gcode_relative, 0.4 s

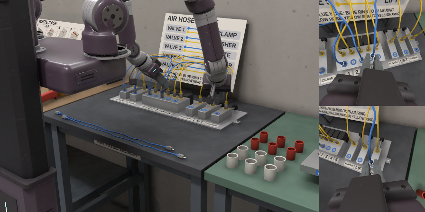R 538 -265 120, 61 31 -73, 46 -89 1, 13. L 545 -10 120, 64 -25 -73, -37 -93 -1, 13. Base. Camera -730 -1020 621, 73 59 -34, 63 -78 -2

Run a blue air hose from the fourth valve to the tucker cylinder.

T1 G91 G1 X3.8 Y0.6 Z-34.0 A-0.1 B0.2 C0.2 S0.0
T2 G91 G1 X3.3 Y-0.5 Z-26.5 A0.0 B0.0 C0.0 S0.5
